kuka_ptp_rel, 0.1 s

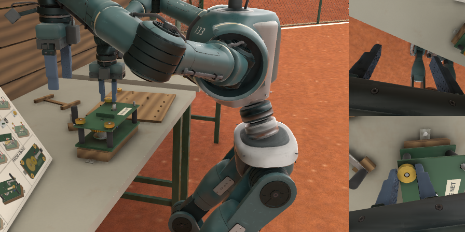R joints 112 37 -119 110 -78 70 159, 423 -153 117, -1 -1 -100, -100 6 1, 28. L joints 119 62 -93 100 -72 110 -139, 417 322 317, 0 0 -100, 0 -100 0, 80. Torso joints 343. Base. Camera 120 1163 559, 6 -93 -35, -100 -7 2

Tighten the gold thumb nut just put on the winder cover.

R: PTP_REL {A1 -0.01, A2 -0.07, A3 0.01, A4 -0.04, A5 0.03, A6 0.09, A7 0.48}
R: GRIP(19.1)
